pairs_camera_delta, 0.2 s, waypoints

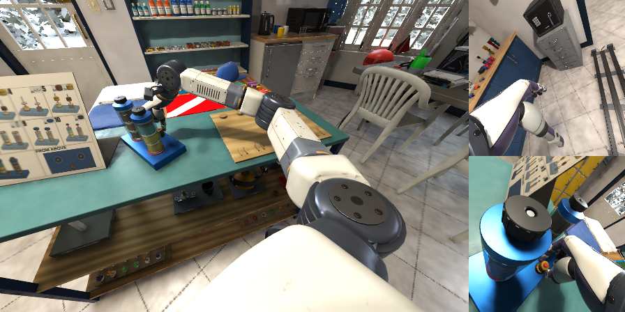R -289 -102 599, -2 76 65, -97 -18 19, 0, tips 2 37 124, 28 57 125, 7 45 69, -10 41 62, -22 40 56. L -554 562 -239, 0 72 69, 62 -55 57, 96, tips 15 12 123, 21 -106 124, 4 -106 125, -13 -107 122, -28 -104 102. Base. Head -45 44. Camera 405, 0 -72 -69

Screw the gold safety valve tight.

R: position x=+0 y=+0 z=+0 thumb thumb_x=+10 thumb_y=+6 thumb_z=-1 index index_x=-5 index_y=-10 index_z=-3 middle middle_x=+0 middle_y=+0 middle_z=+0 ring ring_x=+0 ring_y=+0 ring_z=+0 little little_x=+0 little_y=+0 little_z=+0 | L: position x=+0 y=+0 z=+0 | base forward=+0 left=+0 turn_left=+0.0 | head pan=+0.2 tilt=+0.0
